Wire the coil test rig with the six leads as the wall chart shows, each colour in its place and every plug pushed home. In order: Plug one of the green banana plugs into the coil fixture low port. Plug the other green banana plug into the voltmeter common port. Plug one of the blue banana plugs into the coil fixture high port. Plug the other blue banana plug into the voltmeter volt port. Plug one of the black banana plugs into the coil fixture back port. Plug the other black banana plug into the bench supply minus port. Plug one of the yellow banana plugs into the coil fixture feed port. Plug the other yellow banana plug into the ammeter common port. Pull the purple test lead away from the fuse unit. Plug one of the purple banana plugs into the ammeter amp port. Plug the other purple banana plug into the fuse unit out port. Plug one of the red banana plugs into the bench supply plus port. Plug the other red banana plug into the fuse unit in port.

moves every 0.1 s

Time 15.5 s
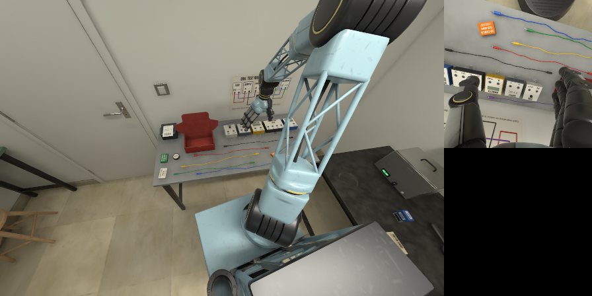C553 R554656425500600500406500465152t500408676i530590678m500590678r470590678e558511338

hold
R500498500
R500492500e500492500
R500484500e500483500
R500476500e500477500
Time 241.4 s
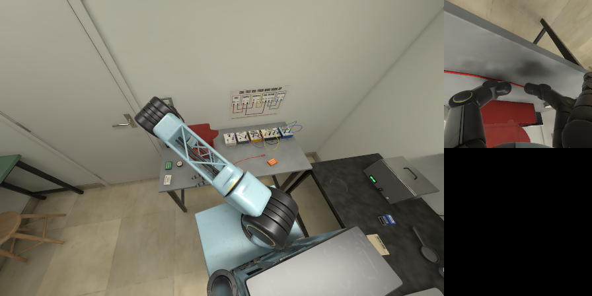C553 R477745379465587535418490444022t500476658i530625657m500521660r470624657e443586354

R500468498
R501470499e507465490
R501478499
R500489500
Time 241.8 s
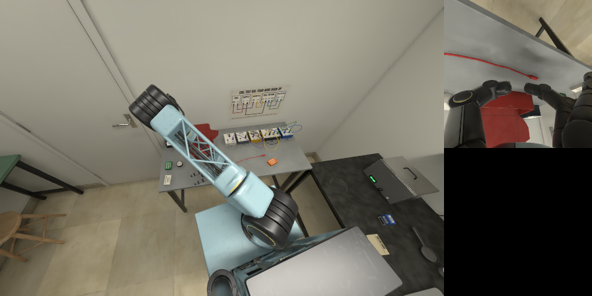C553 R477734378465587535418490444022t500476658i530625657m500521660r470624657e446573350

R500497500
hold
hold
R498503506498497499500
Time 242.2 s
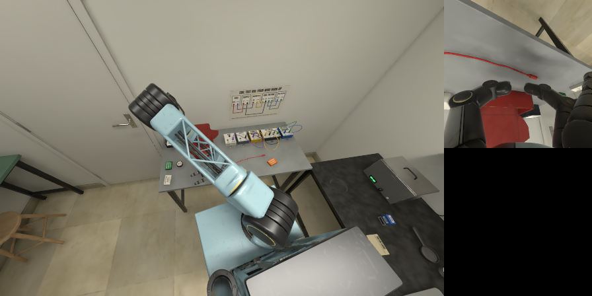C553 R477734378465587535418490444022t500476658i530625657m500521660r470624657e446572350

R495506512496494498500
R492508519495489497500
R490507521495486497500
R490502519498483497500e510495508
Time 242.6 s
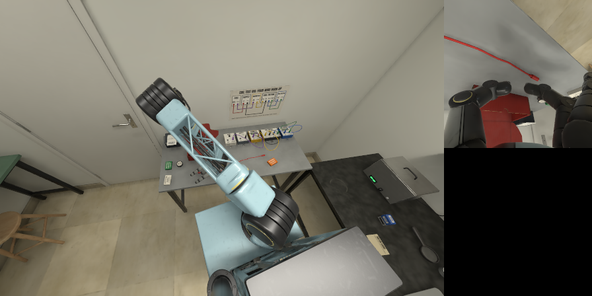C553 R473737385464590524428489432022t500476658i530625657m500521660r470624657e451570355

R491497515500482498500e504495502
R491494508501481499500
R490493505502481500500
R490493501501481501500
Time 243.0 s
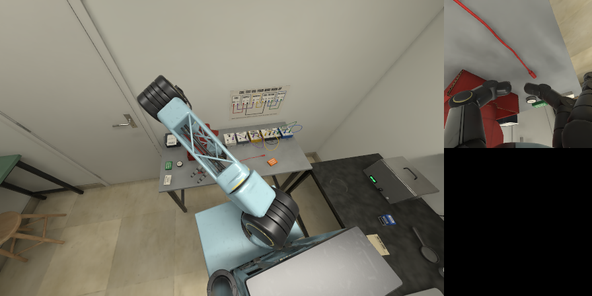C553 R469735388460590516448492415022t500476658i530625657m500521660r470624657e452569355

R489493498501481502500
R489493496500481503500e503499502
R489494496500481504500
R488494496500481504500
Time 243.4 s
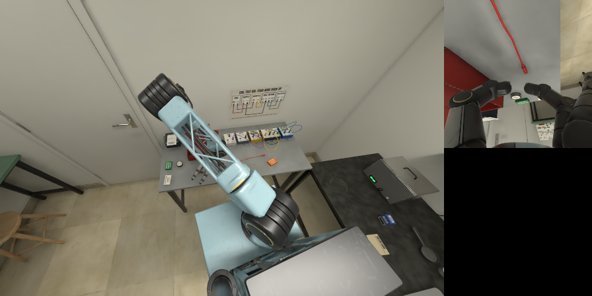C553 R464732387453588505473491404022t500476658i530625657m500521660r470624657e454567356

R489494495500481503500
R489495495500482503500e501501501
R489498496500483503500e499504501
R491505497500486503500e497510504
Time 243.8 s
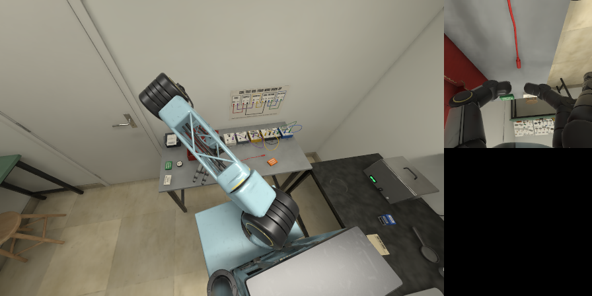C553 R460730384450586493498491400022t500476658i530625657m500521660r470624657e454567356

R494512498500490502500
R497516498
R499515500
R500509500
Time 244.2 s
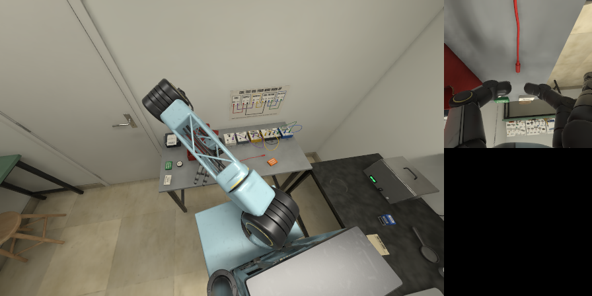C553 R459736384449586490505491401022t500476658i530625657m500521660r470624657e453573359

hold
hold
hold
R500506499
R500513498
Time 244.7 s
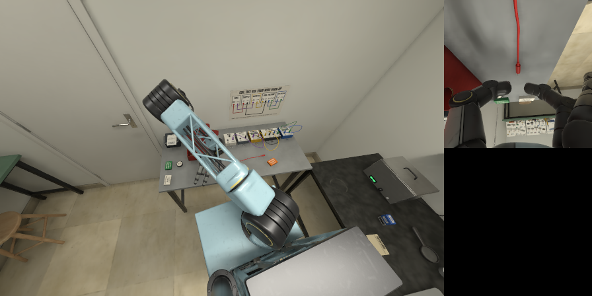C553 R458737384449586490504491400022t500476658i530625657m500521660r470624657e453575360

R499521497e495521506
R499523498499500501500e495523507
R500519498e496520506
R500512500
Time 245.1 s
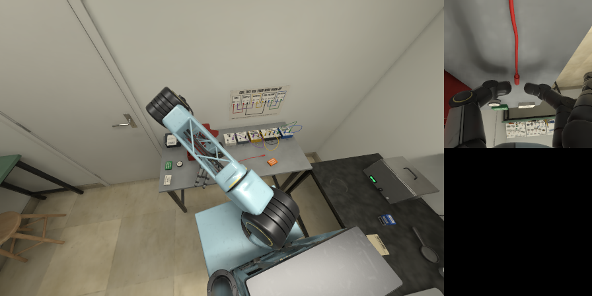C553 R458746383449585489505490401022t500476658i530625657m500521660r470624657e451583362

R500505500
hold
hold
R500500500
R500502500
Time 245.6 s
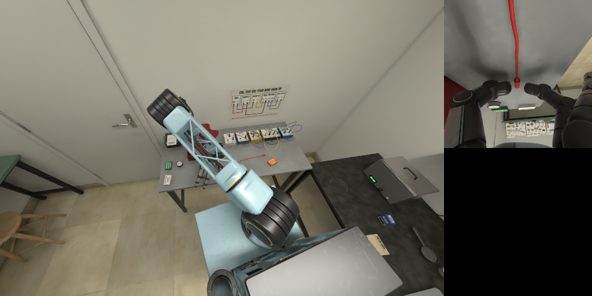C553 R458747383449585489505490401022t500476658i530625657m500521660r470624657e451585363

R500504500
R500505500
R500505500
R500505500
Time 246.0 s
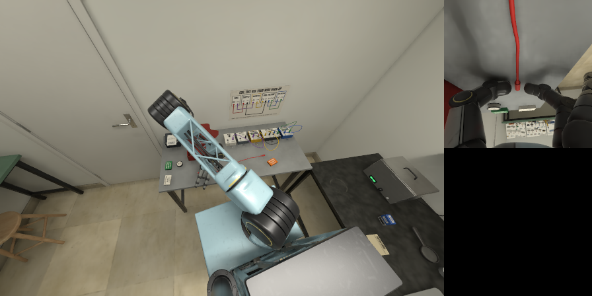C553 R458749383449585489505490401022t500476658i530625657m500521660r470624657e451586363

R501505500
R500499500t500500501
R501499499
hold
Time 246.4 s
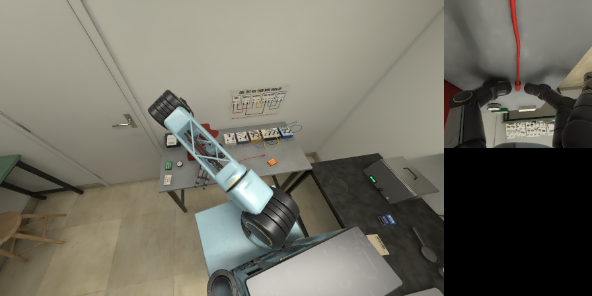C553 R458749383449585489505490401022t500476658i530625657m500521660r470624657e451586363

hold
R500500500
hold
Rt500502500m500498500
Rt500505500m500495500
R499500500
Rt500504500m500495500
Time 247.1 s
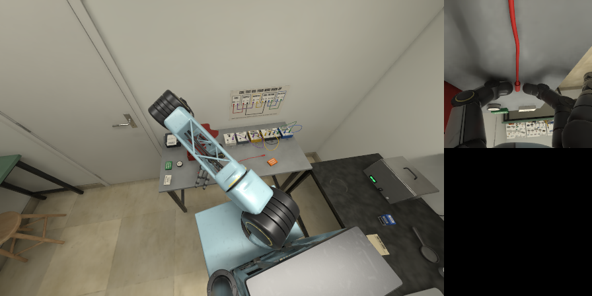C553 R458749383449585489504490401015t500479658i530625657m500518660r470624657e451586364

Rt500503500m500495500
Rt500503500m500495500
Rt500504500m500495500
Rt500504500m500495500
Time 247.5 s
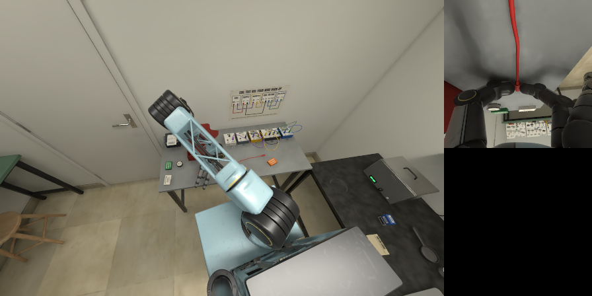C553 R458749383449585489505490401007t500482658i530625657m500513660r470624657e451586364

Rt500504500m500495500
Rt500501499m500497498
Rt500507495i500495505m500487491r500495504
Rt500513491i500493506m500478484r500493506
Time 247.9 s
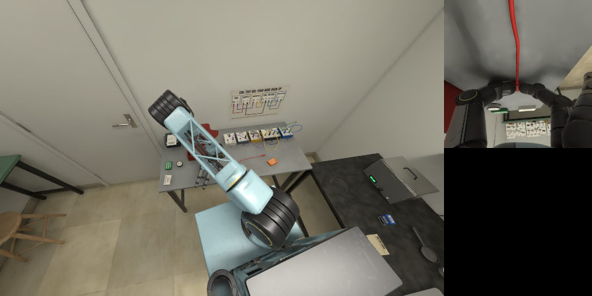C553 R458749383449585489505490401004t500484658i530624657m500511660r470624658e451586364

Rt500515489i500493506m500475482r500492506
Rt500514492i500492506m500478486r500492506
Rt500510494i500492506m500483490r500492506
Rt500508495i500492506m500486492r500492505
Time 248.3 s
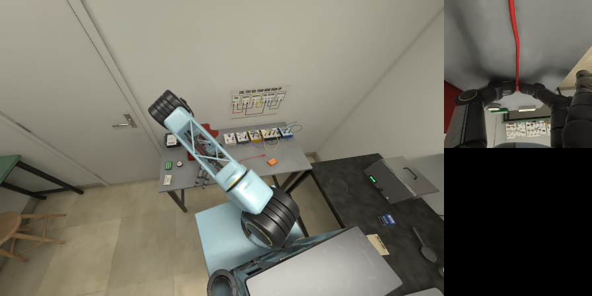C553 R458749383449585489504490401004t500484658i530615665m500511660r470614665e451586364

Ri500492505r500492505
Ri500492505r500492505
R500498500i500492505r500492505
R500494500i500492505r500492505
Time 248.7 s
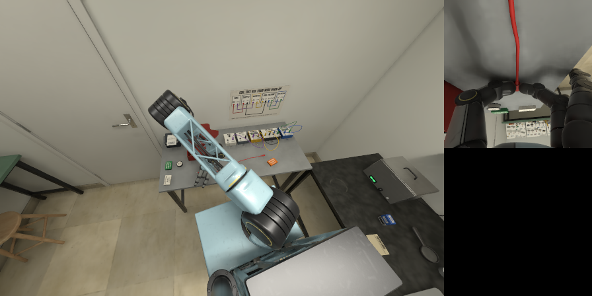C553 R458749383449585489505490401004t500484658i530605671m500511661r470604672e451586363

R500488500i500494503r500491504
R500481500t500510494i500496502m500483490r500494503
R499472499501500499500t500511493m500482488r500495502e501473487
R497465496501498499500t500508495i500497501m500486492r500497501e498467480
